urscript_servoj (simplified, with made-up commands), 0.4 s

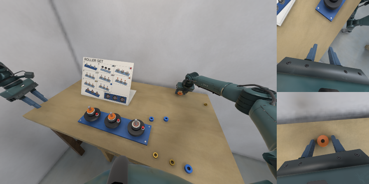R joints 77 46 -90 53 -103 54 29, 650 -450 17, 41 -12 -91, -30 -95 -1, 55. L joints 99 54 -105 50 -61 91 -100, 540 439 146, -3 -34 -94, -100 9 0, 38. Torso joints 330. Base. Camera 115 -14 490, 78 -12 -61, -16 -99 0
right: servoj([1.3440, 0.8088, -1.5730, 0.9208, -1.7968, 0.9443, 0.5076])
right: rq_move(128)
left: servoj([1.7313, 0.9340, -1.8350, 0.8758, -1.0714, 1.5854, -1.7398])
left: rq_move(168)
set_torso([0.330])
set_base([0.000, 0.000, 0.0000])

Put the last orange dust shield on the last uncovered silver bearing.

right: rq_move(191)
